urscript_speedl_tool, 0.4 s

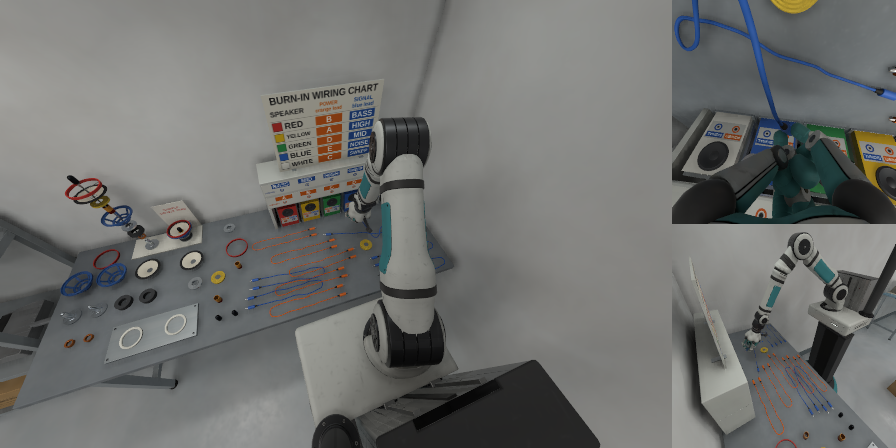R 101 833 683, -3 90 43, -84 -25 47, 23, tips 0 32 66, -12 14 90, 12 9 143, -9 5 141, 17 5 83. Base. Camera 918, 0 80 61, 100 0 0

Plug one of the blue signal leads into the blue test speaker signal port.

speedl(in_tool([-0.063, -0.028, 0.088, -0.49, -0.08, 0.86]), a=5)
rq_move(242)
set_thumb([0.000, 0.000, 0.000])
set_index([0.000, 0.000, 0.000])
set_middle([0.000, 0.000, 0.000])
set_ring([0.000, 0.000, 0.000])
set_little([0.000, 0.000, 0.000])
set_base([0.000, 0.000, 0.000])
